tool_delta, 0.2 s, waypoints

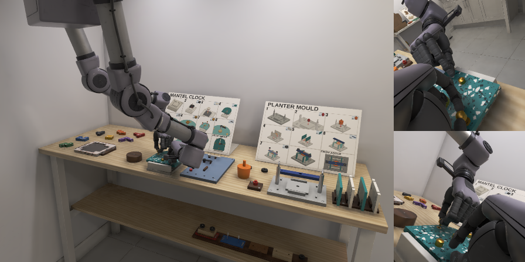R -105 451 1098, -39 76 52, -7 -59 81, 0, tips 13 37 122, 21 54 126, 5 44 73, -11 40 65, -27 37 59. L -161 458 1189, -12 98 -14, -59 4 80, 3, tips 16 -33 108, 22 -56 109, 5 -45 63, -12 -43 55, -28 -40 51. Base. Camera 511, 1 28 96, 100 -2 0

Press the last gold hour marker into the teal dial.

R498491507501500500500t502500500i499489496m500500500r500500500l500500500 L500500500500500501497t501494498i500507496m500500500r500500500l500501500 B500501500
